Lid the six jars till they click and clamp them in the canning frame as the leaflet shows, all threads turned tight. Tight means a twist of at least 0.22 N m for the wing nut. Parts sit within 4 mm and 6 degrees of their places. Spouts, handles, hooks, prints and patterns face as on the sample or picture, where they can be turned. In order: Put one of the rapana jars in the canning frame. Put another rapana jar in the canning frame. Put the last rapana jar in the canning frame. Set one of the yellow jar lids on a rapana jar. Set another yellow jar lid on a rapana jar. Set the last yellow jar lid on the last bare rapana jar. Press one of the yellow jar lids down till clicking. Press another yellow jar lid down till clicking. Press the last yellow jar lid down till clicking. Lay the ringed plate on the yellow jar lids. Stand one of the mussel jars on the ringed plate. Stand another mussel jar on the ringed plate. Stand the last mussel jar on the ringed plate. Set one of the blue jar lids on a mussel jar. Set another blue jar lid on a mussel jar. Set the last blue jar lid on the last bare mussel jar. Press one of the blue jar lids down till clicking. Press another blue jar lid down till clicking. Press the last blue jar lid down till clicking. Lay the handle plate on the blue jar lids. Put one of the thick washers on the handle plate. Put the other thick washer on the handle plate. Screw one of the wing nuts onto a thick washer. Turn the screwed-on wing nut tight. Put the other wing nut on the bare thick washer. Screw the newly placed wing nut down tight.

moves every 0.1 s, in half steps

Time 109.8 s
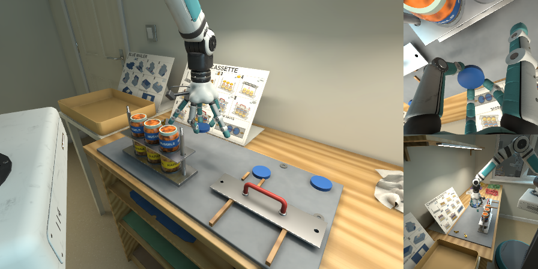C528 R497572404501600500550500587052t500467647i602467639m520528646r480528647l395466636e461440337

R402436498500514503500
R399438498502514501500
R395442497500514500500
R392450497499514502500
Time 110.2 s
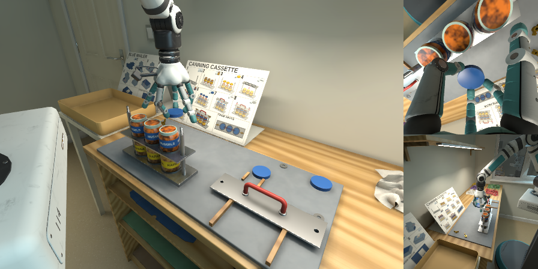C528 R475558404501600500559499580052t500467647i602467639m520528646r480528647l396466637e448430329

R392470497499514502500
R395496497499514502500
R413512497500512503500
R442514498502510501500
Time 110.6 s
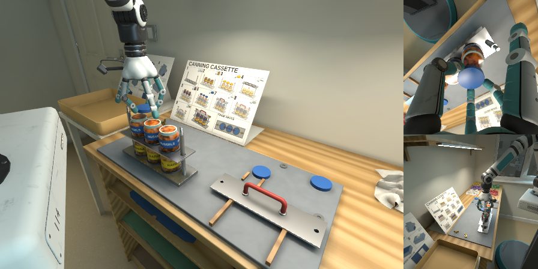C528 R453556403501600500567500574052t500467647i602467639m520528646r480528647l396466637e440428326

R467508498
hold
hold
hold
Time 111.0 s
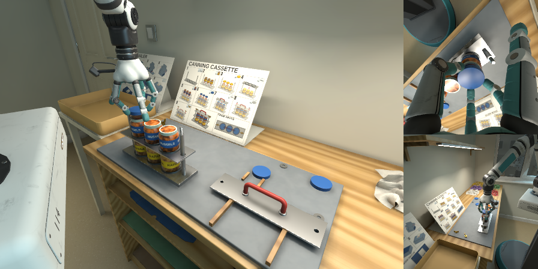C528 R449557403501600500569499572052t500467647i602467639m520528646r480528647l396466637e438428327

hold
R498512496499500502500
R498524496
R500526497
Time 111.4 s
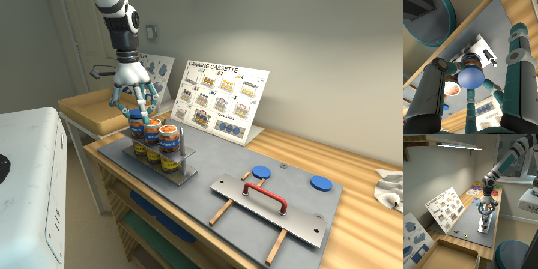C528 R448560403500600499569500572052t500467647i602467639m520528646r480528647l396466637e439429328

R500520497
R500512497
hold
hold
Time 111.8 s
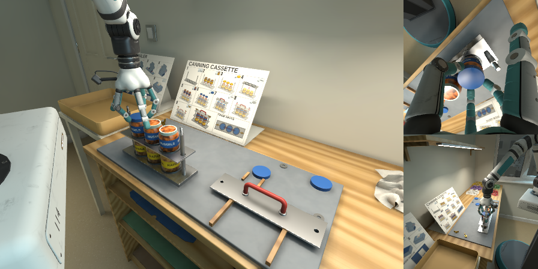C528 R448563403500600500569500572053t500466647i602467639m521528647r480528647l396466637e439430330

Rt500504499m498497499r502498499
Rt500501500m499499500r501499500
Rt500499500m500501500r499500500
Rr499501500
Rt500499500m501501500
Rt500499500m501501500r499501500
Rt500497500m502502500r498503500
Rt500494500i504499497m503504500r497505500l497499498
Ri507498494r497504500l495498495
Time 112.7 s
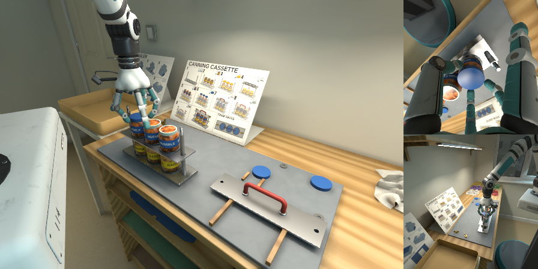C528 R448563403500600500569500572062t500461647i603467638m523532647r477532647l394466636e439430330

Ri508497494
Ri507497494l493498494
Ri505498495l492498493
R501494496l494498495
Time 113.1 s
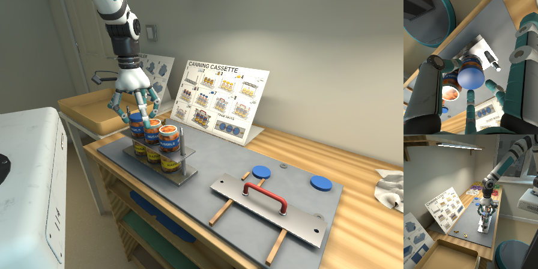C528 R448563403500600500569500572066t500459647i611464631m524533647r476534647l389464631e439430330

R508480494i501500499l497499497
R521466491i504499496
R554466483500502500500i504499496
R589474473
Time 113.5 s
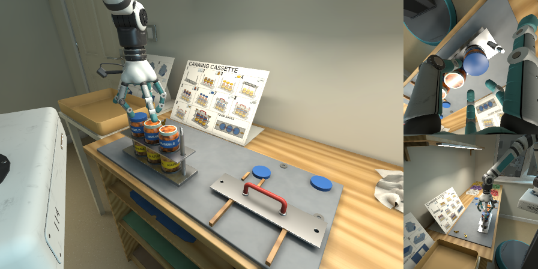C528 R457557401500600500570500572066t500459647i610464632m524533647r476534647l388463629e441428326

R609486467500502500500i504499496
R615496467500502500500i504499496
R615504467501504498500
R615510467
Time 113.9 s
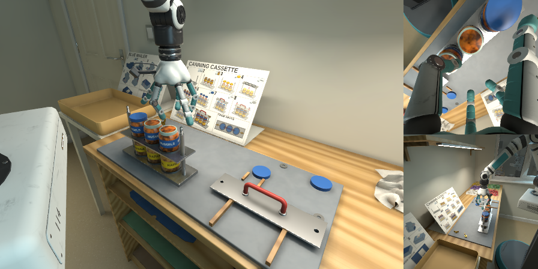C528 R482557394499600500571500570066t500459647i610464632m524533647r476534647l387463629e449428323

R614520465
R611530466498502499500
R607542467
R603554469500502497500
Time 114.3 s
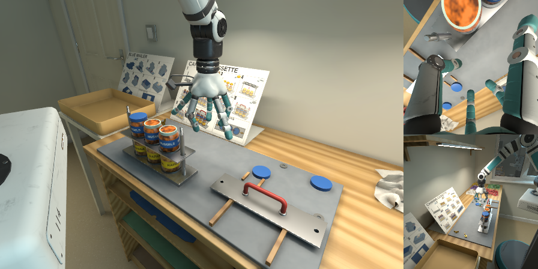C528 R506565387499600500572501570066t500459647i610464632m524533647r476534647l387463629e461432326

R598560468501502498500
R597560470501502498500
R597560470500504497500
R597560470
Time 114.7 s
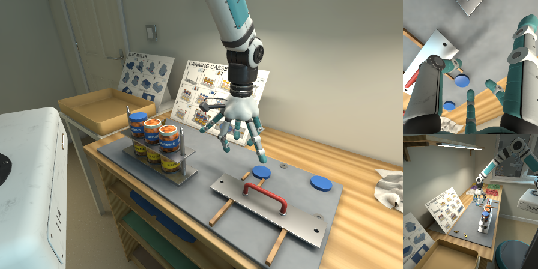C528 R528579381499600500573501568067t500459647i610464632m524533647r476534647l387463629e476443329

R593558471
R585554475500502500500
R564540481
R540524487
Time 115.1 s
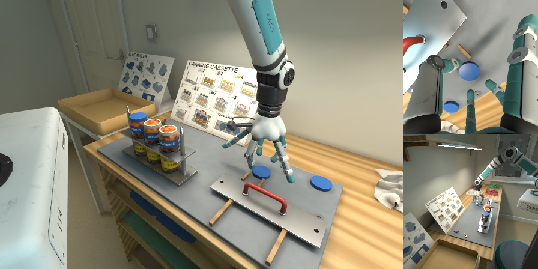C528 R545590377499600499574501567067t500459647i610464632m524533647r476534647l387463629e489454331

R518510491
hold
hold
hold
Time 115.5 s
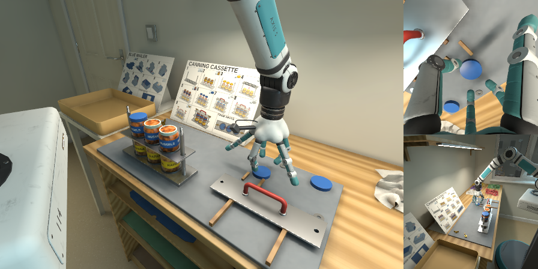C528 R546591376499600500574501567067t500459647i610464632m524533647r476534647l387463629e490456331

R501516498501500498500
R501534498
R500538497
R500532497
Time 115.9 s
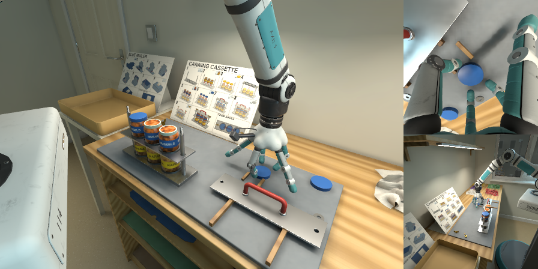C528 R546597376500600500574500567067t500459647i610464632m524533647r476534647l387463629e492460332

R500516497
hold
hold
Rt500504500i503499497m498497500r502497500
Rt500508500m496495500r504495500
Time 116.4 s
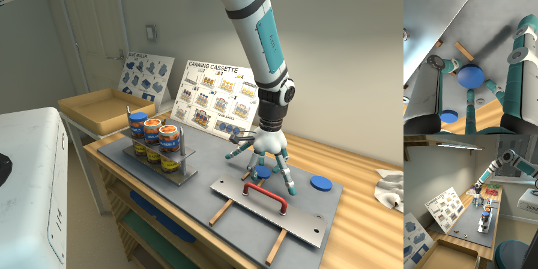C528 R546599376500600500574500567066t500459647i610464632m524533647r476533647l387463629e493461332

Rt500511500m494492500r506492500
Rt500511500m493491500r507491500
Rt500506500m497496500r507490500
Rt500504498m499498499r501499499
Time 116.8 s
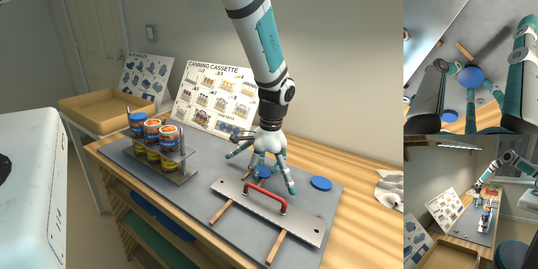C528 R546599376500600500574500567052t500466648i610464632m520528648r480527648l387463629e493461332

R500502497t500507496i500500499m497496497r502498497l504501504
Ri498501502l506502505
R497488497i497501503l506502505
R493466499i498501502l505502504
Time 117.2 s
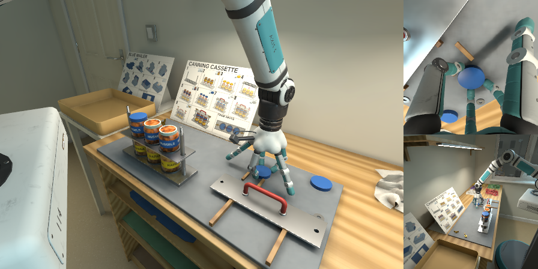C528 R546598376500600500574500567052t500467647i607465634m520529647r480528646l393465634e492461332

R476438503t500505498i498500502r502496499l506502505
R448416508500496500500
R424408512500494500500l505502504
R409412514500494500500i499501501r503497499l501500501
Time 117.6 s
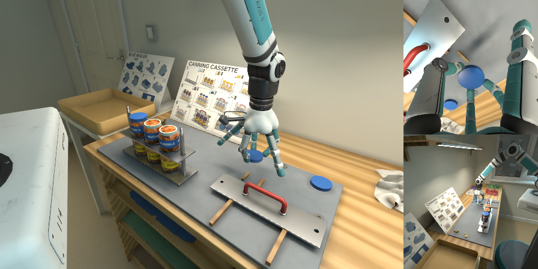C528 R536582378501600500572499569052t500467647i605466636m520529647r480528646l398467638e482447329

R401418518500494500500
R398422518499494502500
R398424518500494503500l498499498
R398422518500492503500
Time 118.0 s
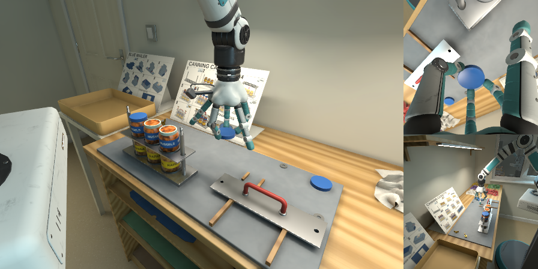C528 R514565383501600500569499572052t500467647i604467637m520529647r480528646l397466638e466433324

R392428519499492502500
R388442520500492500500
R382462521502492501500
R377480521500492503500
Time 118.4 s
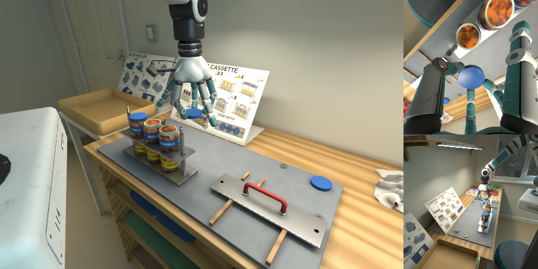C528 R490553387501600501565499576052t500467647i604467637m520529647r480528646l400467640e451425317

R378494522499492502500
R381504522499492502500
R405516516500494503500
R445528509502496501500
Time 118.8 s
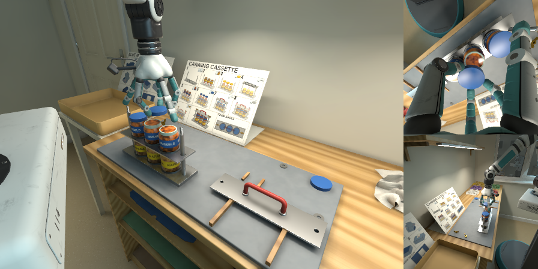C528 R465554392501600500560500580052t500467647i604467637m520529647r480528646l400467640e443424318

R477528502
R493514499
hold
hold
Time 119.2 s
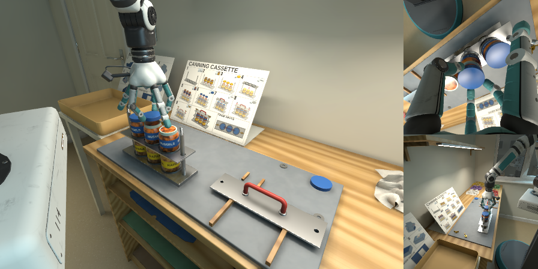C528 R462557392501600500560500580052t500467647i604467637m520529647r480528646l400467640e443425320

R500510497
R497524497500498503500
R497526497
R500520497500500500500
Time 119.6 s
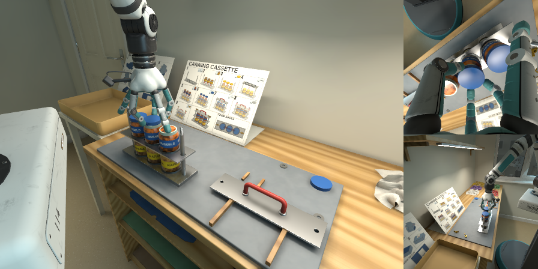C528 R462562392499600500559500581052t500467647i604467637m520529647r480528646l400467640e444426323

R501512496
hold
hold
Rt500504499m498496499r502497499l497499498
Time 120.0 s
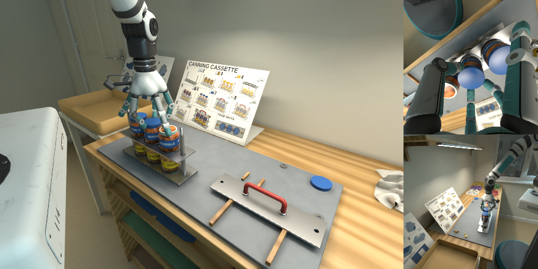C528 R462563392500600500559500581052t500467647i604467637m520528647r480528646l400467640e444427324

Rt500501500m499499500r501499500l499500499
Rt500499500m500501500r500501500l499500500
Rm500501500
Rt500499500m501501500r499501500l501500501
